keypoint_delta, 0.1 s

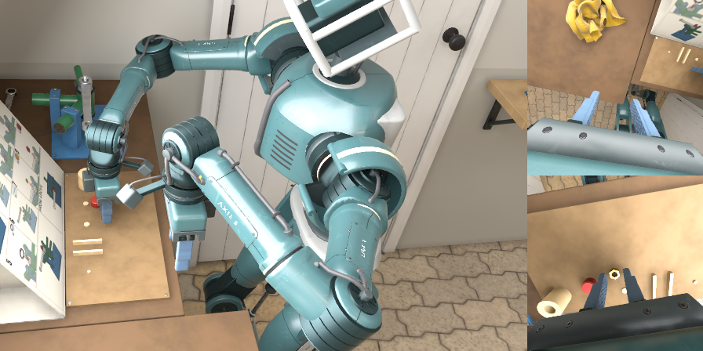R -189 1016 1012, 1 100 0, 32 0 -95, 29. L -15 747 684, 0 100 0, -24 0 97, 56. Base. Camera 1040, 10 64 76, 99 -16 0

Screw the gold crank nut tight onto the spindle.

R501509500499501501499501501 L500500500 B500500500
